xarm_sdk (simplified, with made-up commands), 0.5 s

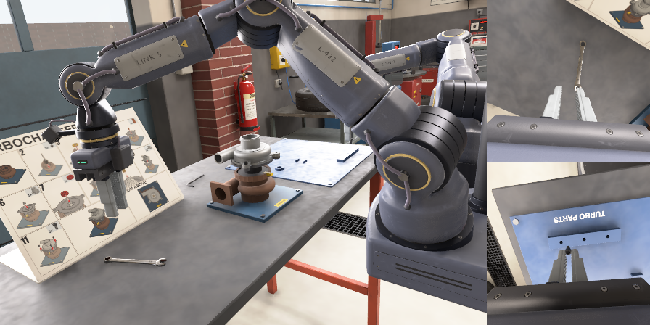R 401 -357 62, 0 0 -100, 4 100 0, 8. L 509 479 139, 0 0 -100, 43 -90 0, 22. Base. Camera -55 775 394, 61 -73 -32, -78 -61 -10
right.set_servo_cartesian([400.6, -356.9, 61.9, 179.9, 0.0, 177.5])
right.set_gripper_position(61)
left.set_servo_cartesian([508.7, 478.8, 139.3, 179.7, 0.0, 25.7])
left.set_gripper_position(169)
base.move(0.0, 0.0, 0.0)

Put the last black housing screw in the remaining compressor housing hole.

right.set_servo_cartesian([411.1, -241.3, 109.9, 179.8, 0.1, 153.9])
right.set_gripper_position(3)
left.set_servo_cartesian([509.1, 479.3, 138.7, 179.7, 0.0, 25.7])
base.move(-0.1, -0.1, 0.0)
